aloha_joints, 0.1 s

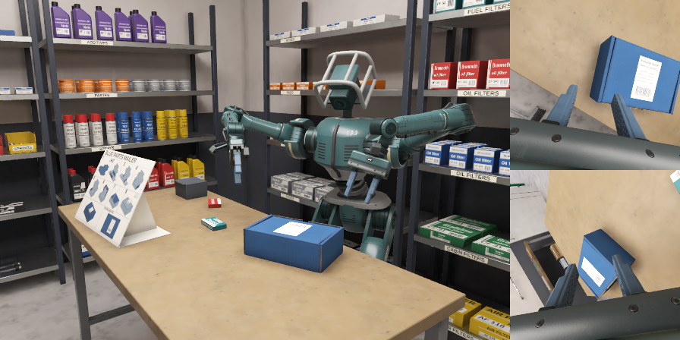R joints 121 50 -118 100 105 -35 -85, 580 -154 1006, 56 50 -66, -50 -44 -75, 50. L joints 128 50 -125 92 -71 61 41, 564 269 993, 39 -18 -90, 6 -97 22, 50. Torso joints 296. Base. Camera 1644 694 1303, -79 -58 -20, -59 81 -1
[2.243, 0.874, -2.181, 1.604, -1.238, 1.062, 0.715, 0.45, 2.114, 0.868, -2.066, 1.752, 1.834, -0.608, -1.487, 0.46, 0.296, 0.000, 0.000, 0.000]

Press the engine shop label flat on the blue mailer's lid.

[2.253, 0.952, -2.138, 1.621, -1.320, 1.134, 0.694, 0.45, 2.115, 0.868, -2.067, 1.753, 1.833, -0.609, -1.485, 0.46, 0.296, 0.000, 0.000, 0.000]
